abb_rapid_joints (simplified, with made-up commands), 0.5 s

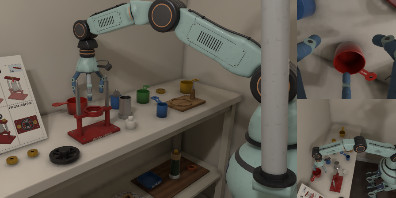R joints -8 50 49 -1 72 -73, 643 93 930, 0 0 -100, 15 99 0, 101, tips 0 -58 147, 51 29 147, -51 29 147. Torso joints 246. Base. Camera -201 809 1295, 57 -75 -34, -79 -61 3
MoveAbsJ [-8.0,49.8,48.6,-1.1,72.3,-73.1], v10, fine, tool0;
g_MoveTo 100.5;
Set_thumb [0.0,-57.9,147.0];
Set_index [50.6,29.1,147.0];
Set_middle [-50.7,29.1,147.0];
Set_torso [245.7];
Set_base [0.0,0.0,0.0];

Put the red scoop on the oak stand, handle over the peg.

MoveAbsJ [-9.0,52.9,43.0,-1.8,71.9,-82.8], v50, fine, tool0;
g_MoveTo 100.9;
Set_thumb [0.0,-57.4,147.0];
Set_index [50.9,29.3,147.0];
Set_middle [-50.9,29.3,147.0];
Set_base [-0.2,-0.1,0.0];
